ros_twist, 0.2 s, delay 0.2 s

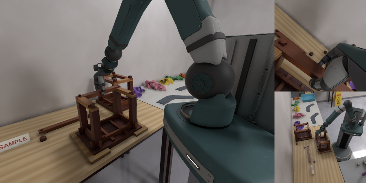R 361 -421 1031, 5 2 -100, 50 -87 1, 24, tips 15 20 124, 15 74 125, 6 44 73. Base. Camera 316 287 1267, -21 -92 -33, -97 22 0

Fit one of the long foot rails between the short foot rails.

twist: {linear: {x: 0.000, y: 0.000, z: 0.047}, angular: {x: 0.00, y: 0.00, z: 0.00}}
gripper: {position: 0.021}
thumb: {thumb_x: -0.001, thumb_y: 0.017, thumb_z: 0.000}
index: {index_x: 0.000, index_y: -0.015, index_z: 0.000}
middle: {middle_x: 0.000, middle_y: 0.000, middle_z: 0.000}
cmd_vel: {linear: {x: 0.000, y: 0.000}, angular: {z: 0.00}}
